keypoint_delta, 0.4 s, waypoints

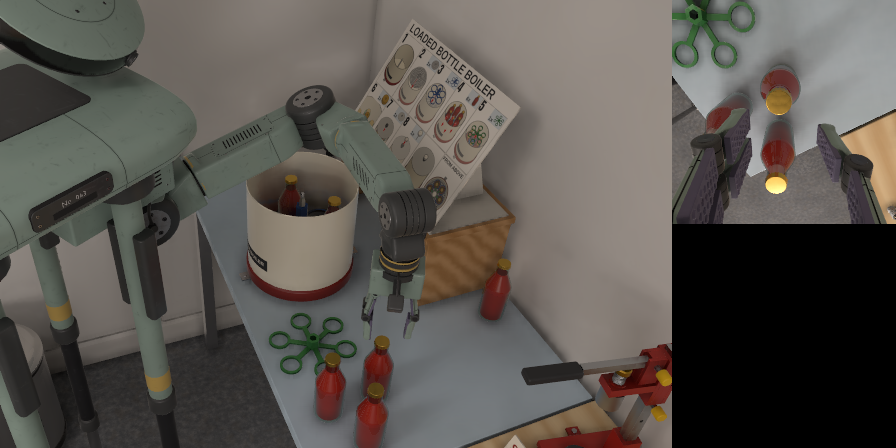R 141 865 803, 0 100 0, 99 0 -11, 55. Base. Camera 1810, 4 63 78, 100 -6 0

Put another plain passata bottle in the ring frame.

R499504503501500499501500499 B500500500
